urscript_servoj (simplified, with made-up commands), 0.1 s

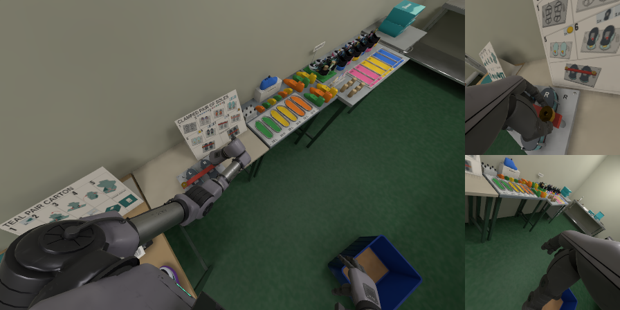R joints -51 58 134 2 -45 57, 296 -373 251, 0 0 -100, 100 0 0, 96, tips 15 -12 123, 26 105 124, 5 106 125, -16 106 122, -40 102 103. L joints 28 -6 44 -36 -95 128, 485 307 103, 0 0 -100, 50 -87 0, 14, tips 15 -26 124, 22 -66 126, 5 -45 63, -12 -43 56, -28 -40 50. Torso joints 657. Base. Head 32 64. Camera 213 33 949, 37 23 -90, 53 -85 0
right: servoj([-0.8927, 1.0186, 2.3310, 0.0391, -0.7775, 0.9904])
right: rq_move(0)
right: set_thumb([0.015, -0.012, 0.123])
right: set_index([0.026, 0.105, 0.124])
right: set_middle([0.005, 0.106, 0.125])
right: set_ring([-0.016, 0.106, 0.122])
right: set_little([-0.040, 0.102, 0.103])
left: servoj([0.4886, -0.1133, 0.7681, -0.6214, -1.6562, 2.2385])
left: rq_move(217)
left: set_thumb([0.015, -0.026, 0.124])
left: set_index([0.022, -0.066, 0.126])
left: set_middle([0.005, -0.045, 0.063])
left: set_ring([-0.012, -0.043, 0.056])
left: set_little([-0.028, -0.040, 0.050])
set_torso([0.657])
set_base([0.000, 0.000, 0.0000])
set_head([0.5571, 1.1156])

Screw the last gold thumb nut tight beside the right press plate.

right: servoj([-0.8922, 1.0180, 2.3311, 0.0398, -0.7779, 0.9894])
left: servoj([0.4949, -0.1123, 0.7408, -0.6192, -1.6383, 2.2505])
left: rq_move(255)
left: set_thumb([0.017, -0.038, 0.122])
left: set_index([0.021, -0.055, 0.122])
left: set_little([-0.027, -0.040, 0.051])
set_base([0.000, 0.000, 0.0001])
